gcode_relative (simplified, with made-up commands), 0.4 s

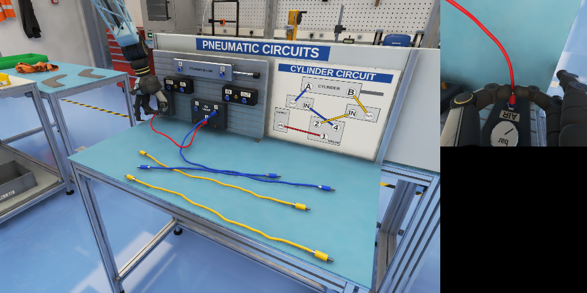R 853 64 847, 9 -18 -98, 8 98 -17, 0, tips 0 -14 156, 30 94 177, 0 9 159, -30 98 176. Base. Camera -17 -624 1268, 80 36 -48, 41 -91 -1

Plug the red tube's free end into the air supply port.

G91 G1 X-2.0 Y0.1 Z-0.7
M100 (thumb) 0.0 -0.3 0.9
M100 (index) 0.0 1.6 -1.0
M100 (middle) 0.0 1.0 1.1
M100 (ring) 0.0 1.6 -1.0
